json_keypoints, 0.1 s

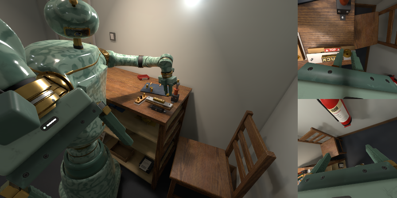R 328 -453 327, 58 -4 -81, -44 -85 -27, 110. L 522 208 129, 20 0 -98, 72 -68 15, 25. Base. Camera 390 -574 532, 1 86 -50, 100 3 6
{"right": {"points": [258.1, -448.4, 425.3, 356.4, -397.8, 345.1, 298.7, -508.8, 309.8]}, "left": {"points": [497.8, 208.8, 246.8, 538.2, 193.2, 132.6, 506.0, 223.3, 125.8]}, "base": [0.0, 0.0, 0.000]}

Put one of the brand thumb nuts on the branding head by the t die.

{"right": {"points": [257.7, -448.7, 425.2, 355.9, -397.9, 345.3, 298.4, -508.9, 309.7]}, "left": {"points": [519.5, 164.1, 242.3, 531.8, 157.1, 122.7, 516.3, 169.6, 122.0]}}
